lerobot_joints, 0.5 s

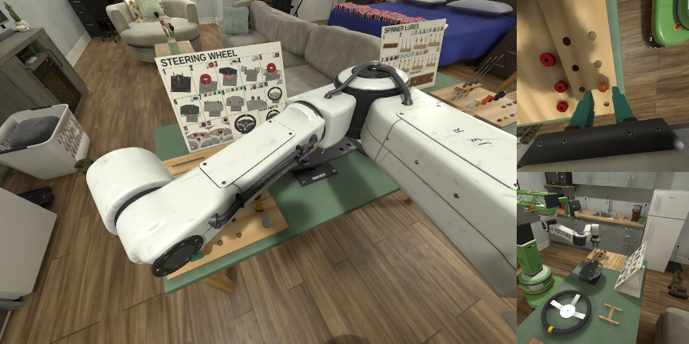R joints 20 86 -97 131 82 -88 21, 666 252 57, 0 0 -100, -100 0 0, 34. Torso joints 387. Base. Camera 512 166 446, 58 -24 -78, -39 -92 0
{"j1.pos": 20.1, "j2.pos": 85.6, "j3.pos": -96.8, "j4.pos": 131.0, "j5.pos": 82.1, "j6.pos": -87.6, "j7.pos": 21.2, "grip.pos": 37, "t1.pos": 387.3, "forward.pos": 0.0, "left.pos": 0.0, "turn_left.pos": 0.0}

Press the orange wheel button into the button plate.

{"j1.pos": 20.3, "j2.pos": 83.6, "j3.pos": -99.7, "j4.pos": 130.4, "j5.pos": 78.7, "j6.pos": -86.7, "j7.pos": 20.9, "grip.pos": 37, "t1.pos": 387.3, "forward.pos": 0.0, "left.pos": 0.0, "turn_left.pos": 0.0}
